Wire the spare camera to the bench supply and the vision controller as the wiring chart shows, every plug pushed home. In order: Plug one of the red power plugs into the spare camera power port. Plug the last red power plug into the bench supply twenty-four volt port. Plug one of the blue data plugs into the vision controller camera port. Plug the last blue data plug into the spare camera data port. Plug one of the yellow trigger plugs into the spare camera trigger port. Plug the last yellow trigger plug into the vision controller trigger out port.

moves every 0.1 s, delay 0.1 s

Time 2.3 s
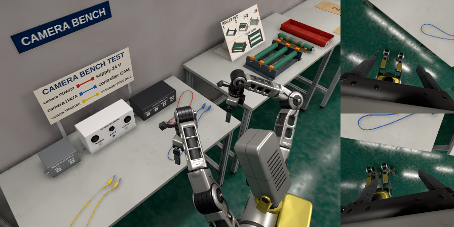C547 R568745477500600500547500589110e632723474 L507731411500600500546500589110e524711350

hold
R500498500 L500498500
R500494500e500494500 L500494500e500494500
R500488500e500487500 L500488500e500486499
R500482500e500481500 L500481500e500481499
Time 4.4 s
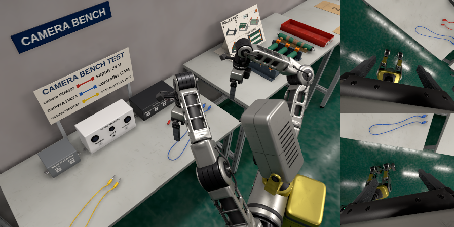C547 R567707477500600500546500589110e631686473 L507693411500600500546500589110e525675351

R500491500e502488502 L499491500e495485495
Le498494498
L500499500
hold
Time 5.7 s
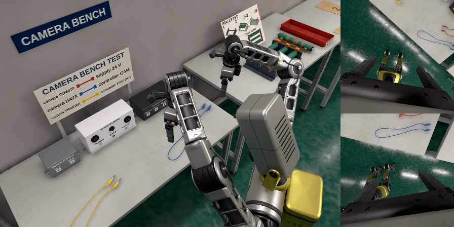C547 R550703477500600500537500593110e611681480 L497690405500600500537500593110e519669344

B529502567
B532502572
R499500499 B533502577
L499501499 B534503579
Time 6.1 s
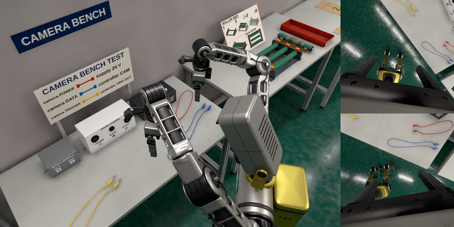C547 R521703471500600500520500598110e584681485 L481690391500600500520500598110e514669336

B535503580
B535503579
B533502577
B531502572
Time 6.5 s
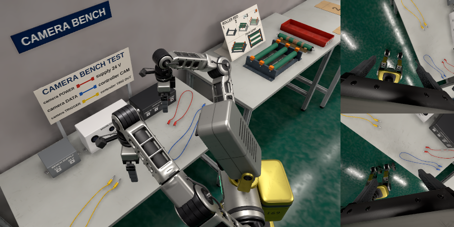C547 R479704453500600500494500600110e532681482 L462690365500600500493500600110e508669319

B528502566
B526502559
B522501551
R501500501 L500499501 B518500541
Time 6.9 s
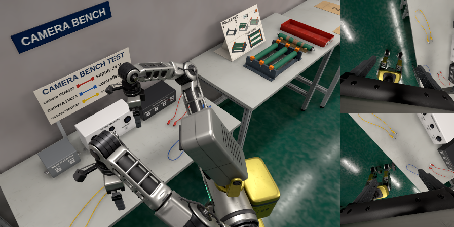C547 R456704436500600500477500597110e507681475 L454690346500600500476500597110e508669311

B513500530
B508500519
R501499501 L501500501
B503500495
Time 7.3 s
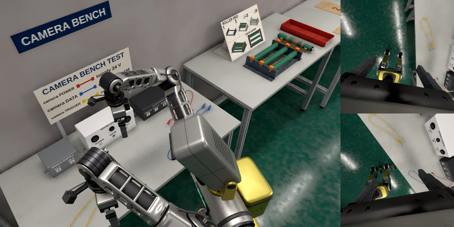C547 R445704425500600500467500595110e491681469 L451690335500600500467500594110e508669306

R501500502 B508500483
L499500501 B514500472
R498501500 B520499461
B525499451
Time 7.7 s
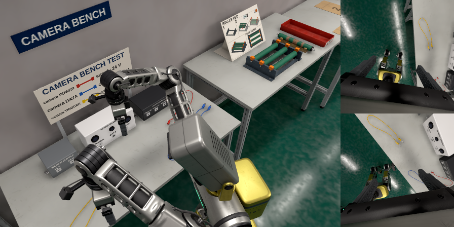C547 R445703428500600500471500596110e493681470 L447690338500600500471500596110e502669306

R500500501 L499500502 B529499442
R500500501 B533498435
B536498429
B538497425
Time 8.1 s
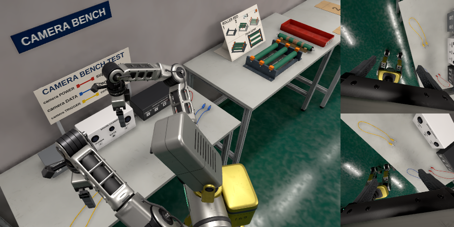C547 R445703443500600500490500600110e501682476 L430690355500600500490500600110e474669315

B539497422
B539497420
B539497421
B538497424
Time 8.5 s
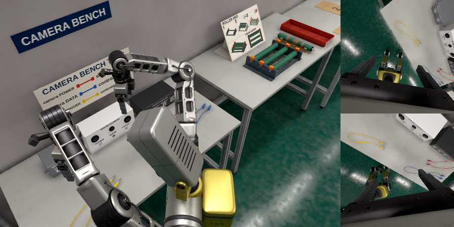C547 R449703462500600500514500599110e511682480 L413690379500600500514500599110e447669330

B536498429
B532498434
B528498442
B524499451
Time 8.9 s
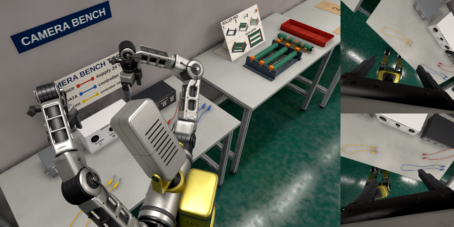C547 R455703477500600500534500594110e521682482 L404690403500600500534500594110e428669347

B520499461
B514500471
R500500499 B508500483
R500500499 L501499498
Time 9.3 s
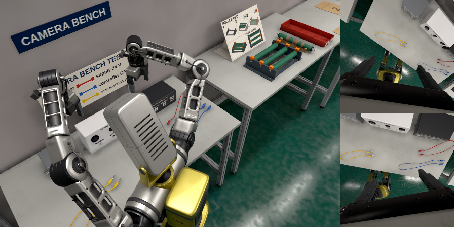C547 R460704484500600500544500590110e525682482 L401690416500600500544500590110e420669356

hold
hold
hold
hold
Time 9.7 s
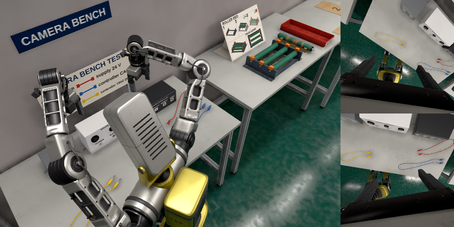C547 R460703484500600500544500590110e525681482 L401690416500600500544500590110e420669355

hold
R499501500499501500500
R497503500498502501500
R495505501496504503500
R492507501494506504500
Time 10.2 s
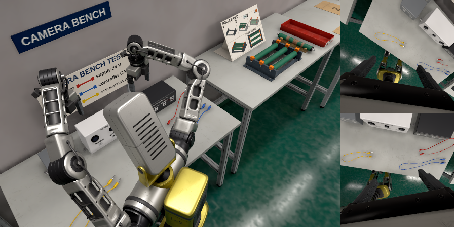C547 R459704484499600498546502589110e524682482 L401690416500600500544500590110e420669355

R489509502492508504500
R486512502490511505500e501507505
R484513502488513507500e503509506
R482514503486515507500e503511507
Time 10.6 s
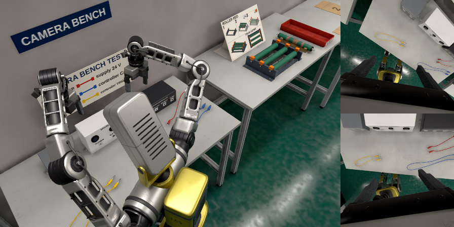C547 R453709485488598484559520579110e525685485 L401690416500600500544500590110e420669355

R479515504483518507500e502513508
R477516505481521507500e503516509
R475517507479523507500e503518510
R473517510476526507500e503519511
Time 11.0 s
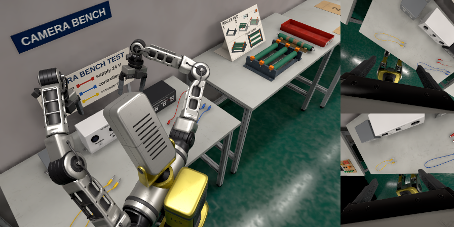C547 R445715487473590467573542554110e526690487 L401690416500600500544500590110e420669355

R471518514474529506500e504521510
R471519518472532504500e504523510
R471521523469534503500e504525510
R471523530466536502500e505527509
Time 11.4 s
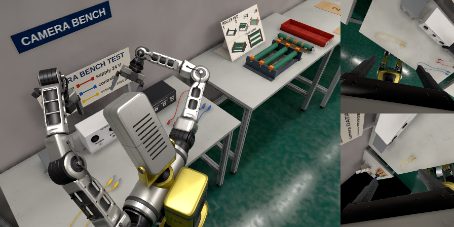C547 R432724495443567452580560490110e528701493 L401690416500600500544500590110e420669355

R473528537464539500500e506529508
R477534544461541499500e506529507
R482542550459542498500
R489552556458544496500
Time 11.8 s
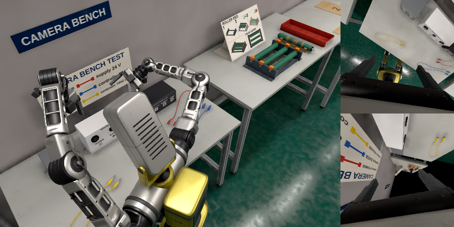C547 R423739514416541464551533421110e530713496 L401690416500600500544500590110e420669355

R497563559456546495500
R507574560455548494500e507533501
R513575551459544495500e506526500
R514565533470537496500e502514499
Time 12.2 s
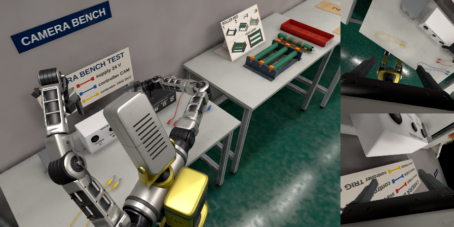C547 R425764536406534497495478403110e532725496 L401690416500600500544500590110e420669355

R514554521479531496500e502507499
R516533529482531498500
R519517543481533501500
R522510548481534502500
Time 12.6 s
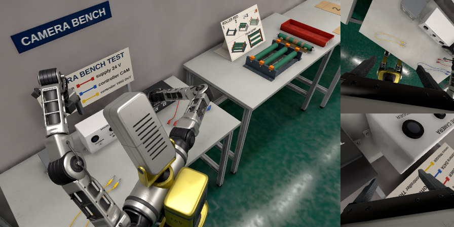C547 R433784551414540533449445434110e533730496 L401690416500600500544500590110e420669355

R527515542479534501500
R531521534477533500500
R536529527476531498500e500504500 Le500501500
R542540523474529495500
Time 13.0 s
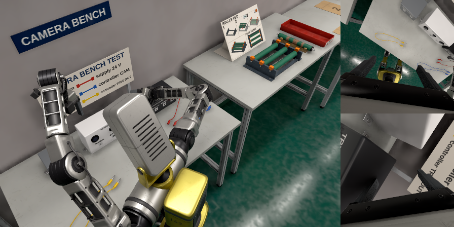C547 R441786563430547553434429475105e533729496 L400690415500600500544500590110e420670356

R547547519473527493500
R552553513472525490500
R501504503500499500500 B500500500
hold
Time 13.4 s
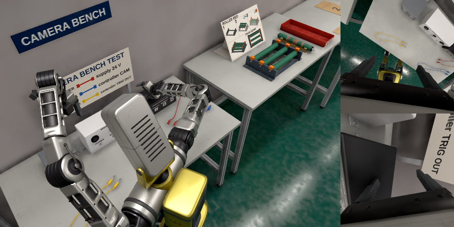C547 R448785569440557556441421517103e533730496 L400690414500600501544499590110e419669355

R496508500506494497494
R499509504
R497505502 L497500500
R497502502502499501460
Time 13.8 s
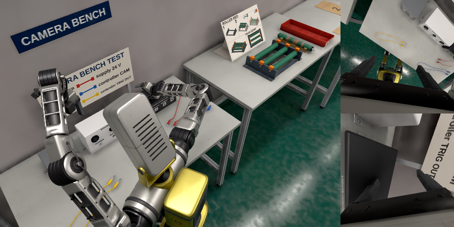C547 R447785568437555555437423506101e533728496 L401690415500600500544500590110e420670355

R498494501502499501460
R502480498502499501460
R508477491499499499469 L501500499
R514482488495499497500 L501500501
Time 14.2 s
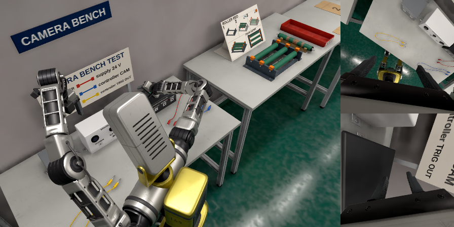C547 R447781567437554555437423504035e532723496 L400690415500600500544500590110e419669355

R516491485492498495500e462426489
R516497481490498493500e446431485
R517500477488497492500e442446482
R521501475485497491500e446461480
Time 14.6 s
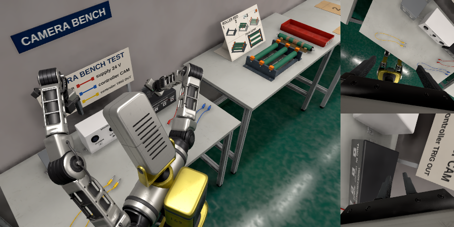C547 R453778560440565546431428512030e518695492 L401690416500600500544500590110e419669355

R524504475484497489500e457475483
R525508476484497489500e472487489
R525511478484496489500e483496495
R525514481484496489500e490503501
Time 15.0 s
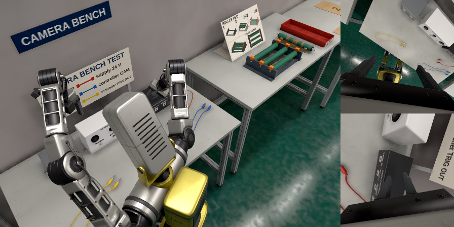C547 R463779549448581526422443524030e501683486 L401690416500600500544500590110e419669355

R525517483484497489500e495508505
R526520484484497490500e499513509
R526522485484497490500e498516511
R526522486484497490500
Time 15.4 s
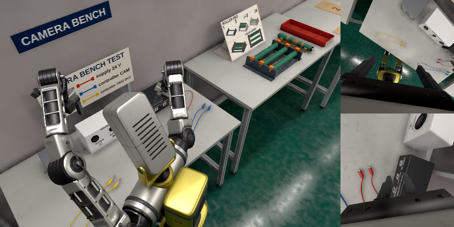C547 R475788541462592500412464532030e498687489 L401690416500600500544500590110e419669355

R525522486484496490500
R523524486484496490500e494526513
R519528489485497489500e500531515
R514536493485497490500e503543518
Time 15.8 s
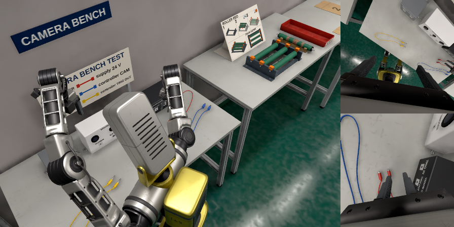C547 R484799534476594476407485533030e496698495 L401690416500600500544500590110e419669355

R509537497487497492500e503548517
R503532500491498494500e503542512
R499520502496499496500e502528507
R499509501e502512503
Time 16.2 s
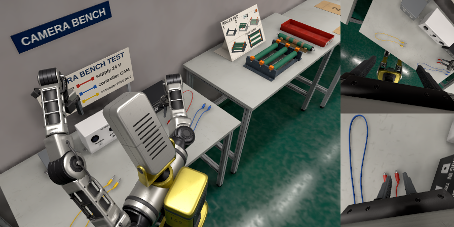C547 R486812534485591461405498532030e497715500 L401690416500600500544500590110e419669355

R500502500500500500500
hold
hold
R502488499501501499500e507487499
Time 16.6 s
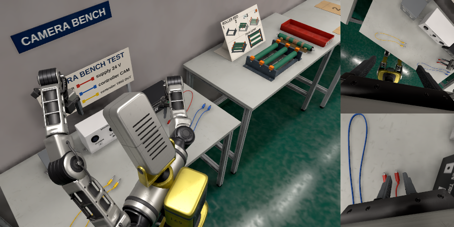C547 R486812534485591461405499532030e498716500 L401690416500600500544500590110e420669355

R506474499501501498500e511475496
R512461502501501497500
R519454506502501496500
R525453512502501495500
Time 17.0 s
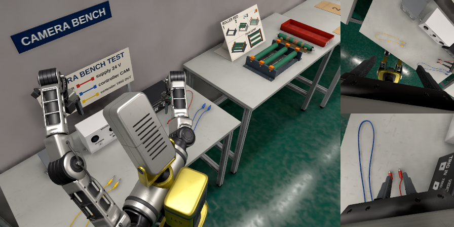C547 R491797535489592463406502533030e502703497 L401690416500600500544500590110e419669355

R529456517502501495500
R531458520502501494500
R530457520502501494500
R530457520502501495500
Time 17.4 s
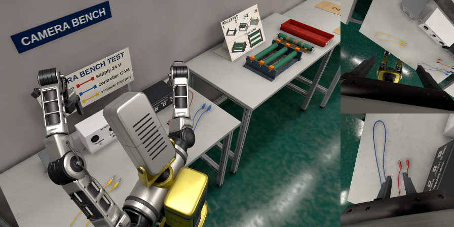C547 R503781541494594466407507535030e505698495 L401690416500600500544500590110e419669355

R529460519501501495500
R523469515501501496500
R516478510501500497500
R508489505
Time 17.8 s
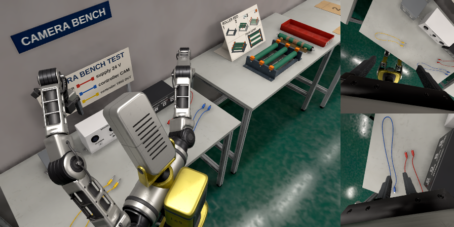C547 R514764548500595468408512537030e509697495 L401690416500600500544500590110e419669355

R503497502500500499500
hold
hold
hold
R499500501500499501500
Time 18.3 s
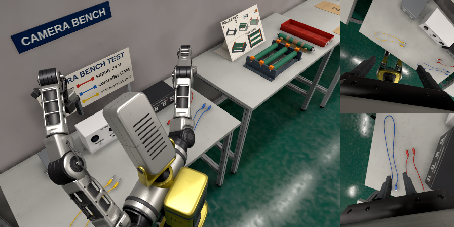C547 R515764548501595468408513537030e509698495 L401690416500600500544500590110e419669355

R497502502501498502500
R495506505503497504500
R493508507504496507500
R490510510506494509500
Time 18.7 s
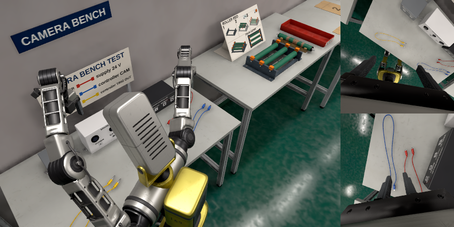C547 R514765549499595470407510535030e510698495 L401690416500600500544500590110e420669355

R486512513508492511500
R482513516510491513500
R479513518512491515500
R474512521514490517500
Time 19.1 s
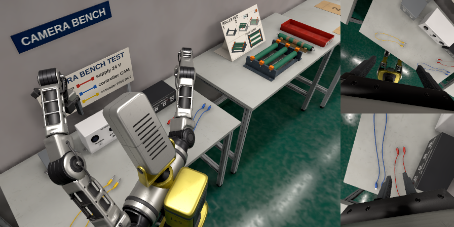C547 R509769555487597481403492524030e513700495 L401690416500600500544500590110e419669355

R470510524516489518500
R467507526518490519500
R466504528520492518500
R467502529522494516500
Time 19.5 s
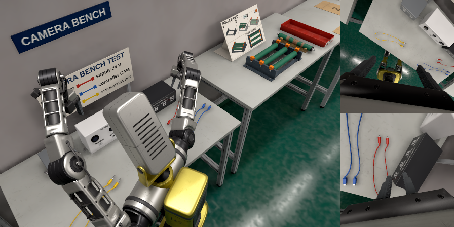C547 R495774567461592503408461501030e520704496 L401690416500600500544500590110e419669355

R470501531523497515500
R472499532523499514500
R474495533524502512500
R476492533524504511500
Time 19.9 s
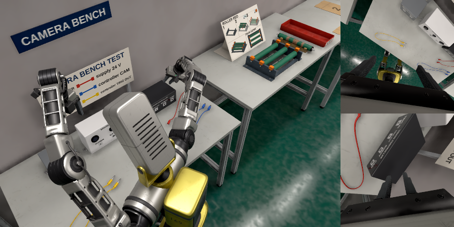C547 R484774579446580526416448484030e524708496 L401690416500600500544500590110e419669355

R479491531523507510500
R484495528521509508500
R488496524519511506500
R491496521518513505500
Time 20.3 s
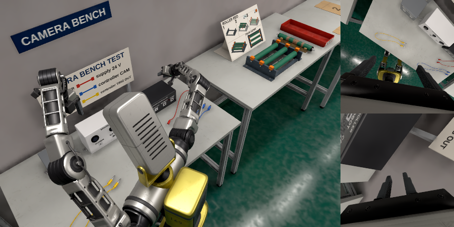C547 R476771593441556558421446472030e529716496 L401690416500600500544500590110e419669355

R494493519518515505500
R497490517517516505500
R501484515517517505500
R505472514518518505500
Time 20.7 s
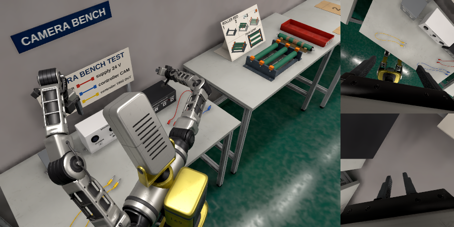C547 R474767601454535582418448476030e531724496 L401690416500600500544500590110e419669355

R510451515521520503500
R519432516521523500500e503512498
R530426512517525498500e502510500
R539431506510527497500e500508499
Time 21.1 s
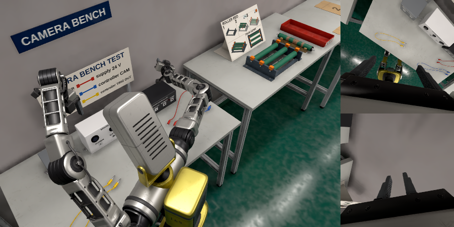C547 R478749606477511597414451485030e533729496 L401690416500600500544500590110e420669355

R547443499503527496500e500507500
R549456492496526496500e500508499
R549471487490523496500e499506500 L500500500
R546488486485518495500e499507500
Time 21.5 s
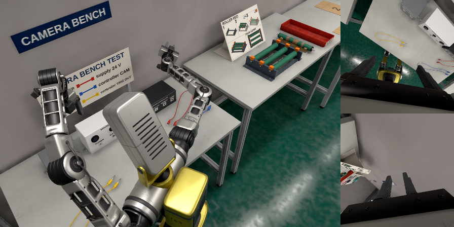C547 R497724606516506599412457517030e533732496 L401690416500600500544500590110e419669355

R541507489481512494500e499511499
R535524493478506493500e498514499
R528533496477502493500e497512499
R522536496477499494500e496511499
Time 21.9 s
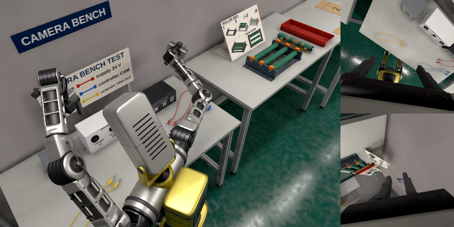C547 R514725600535529589414471543030e532737496 L401690416500600500544500590110e419669355

R517536494478496495500e497512498
R513536492480494496500e498511499
R509534492481493497500e497509499
R506531491482492498500e496509499
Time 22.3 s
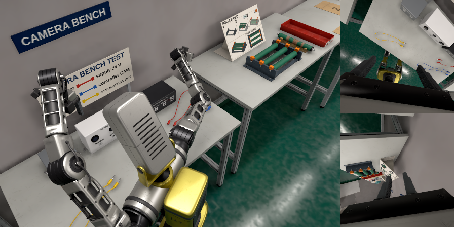C547 R521740597533554577411491544030e531742495 L401690416500600500544500590110e419669355

R503528491484491499500e496509499
R501526491486491499500e496508499
R500522492488491500500e497506499
R499519493490492500500e498506498
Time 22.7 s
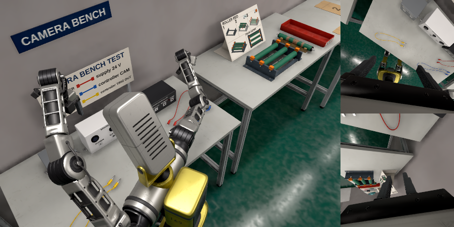C547 R523754593523573564405502532030e528746495 L401690416500600500544500590110e419669355

R498516493492493500500e499505499
R498512494494494500500e498504500
R498509496495496501500e498503499
R499506497497497501500
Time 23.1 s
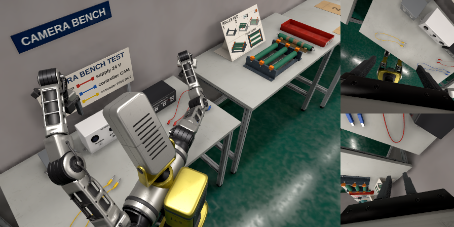C547 R522760590517579559403504522030e528748495 L401690416500600500544500590110e419669355

hold
R500501500
hold
R500500500
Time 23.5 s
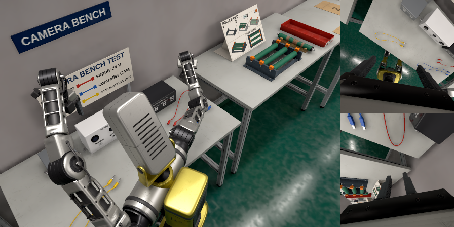C547 R522762590514581557402504519030e528748495 L401690416500600500544500590110e419669355

hold
R499501497498500500500
R495506491495501501500
R490511483491501502500
R485517474486502504500
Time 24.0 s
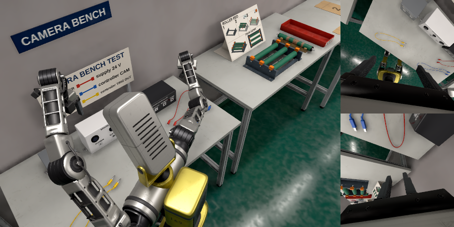C547 R521763588514583554402504520030e527748495 L401690416500600500544500590110e419669355

R482521468483503505500
R482524466482503505500
R482525466482502504500e497507498
R481526465482502504500e502504498
